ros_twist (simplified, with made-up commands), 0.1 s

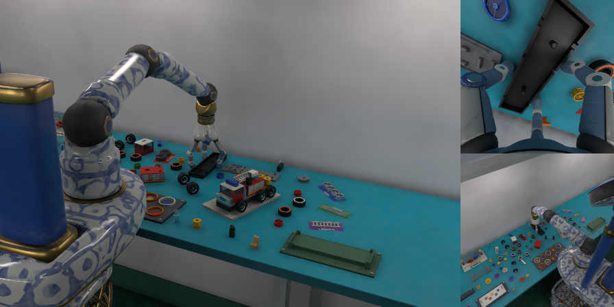R 658 -62 17, 0 0 -100, 8 100 0, 87, tips 0 -51 147, 45 26 147, -45 26 147. Base. Camera -916 -679 757, 88 29 -39, 33 -95 2

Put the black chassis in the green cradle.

twist: {linear: {x: 0.000, y: 0.000, z: 0.000}, angular: {x: 0.00, y: 0.00, z: 0.00}}
gripper: {position: 0.078}
thumb: {thumb_x: 0.000, thumb_y: 0.000, thumb_z: 0.000}
index: {index_x: -0.011, index_y: -0.003, index_z: 0.004}
middle: {middle_x: 0.011, middle_y: -0.003, middle_z: 0.004}
cmd_vel: {linear: {x: 0.000, y: 0.000}, angular: {z: 0.00}}
